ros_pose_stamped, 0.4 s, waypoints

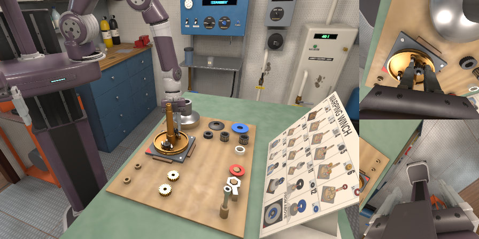R 344 -67 292, 0 0 -100, 0 -100 0, 94. L 295 426 74, 23 -12 -97, 44 90 0, 26. Base. Camera 910 112 548, -74 41 -53, 50 87 -3
right_pose: {position: {x: 0.3436, y: -0.0674, z: 0.2921}, orientation: {x: 1.000, y: 0.000, z: -0.001, w: 0.001}}
right_gripper: {position: 0.0940}
left_pose: {position: {x: 0.2948, y: 0.4262, z: 0.0739}, orientation: {x: 0.222, y: 0.966, z: -0.031, w: 0.127}}
left_gripper: {position: 0.0260}
base: {forward: 0.0000, left: 0.0000, turn_left: 0.000}

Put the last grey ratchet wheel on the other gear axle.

right_pose: {position: {x: 0.3436, y: -0.0671, z: 0.2921}, orientation: {x: 1.000, y: 0.000, z: -0.001, w: 0.000}}
left_pose: {position: {x: 0.2950, y: 0.4260, z: 0.0717}, orientation: {x: 0.222, y: 0.966, z: -0.030, w: 0.127}}
left_gripper: {position: 0.0005}
